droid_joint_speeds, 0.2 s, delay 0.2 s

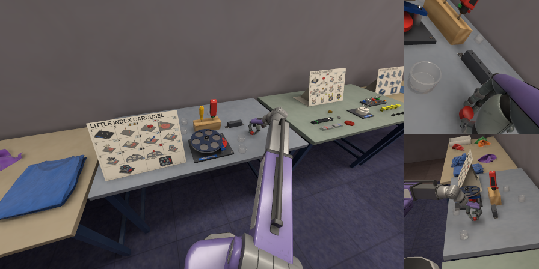R joints 28 96 183 31 -76 -60, 723 -241 26, 0 0 -100, 87 50 0, 15, tips 14 30 122, 24 61 123, 6 60 122, -8 29 69, -17 30 59. Torso joints 507. Base. Camera 40 163 644, 74 -6 -67, -8 -100 0

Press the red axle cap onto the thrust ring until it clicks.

[-0.23, 0.16, -0.108, -0.10, -0.07, 0.23, 0.99, 0.005, 0.011, -0.005, -0.004, -0.014, -0.005, -0.003, -0.010, -0.006, 0.000, -0.002, -0.005, 0.000, 0.000, 0.000, 0.000, 0.000, 0.000, 0.00]
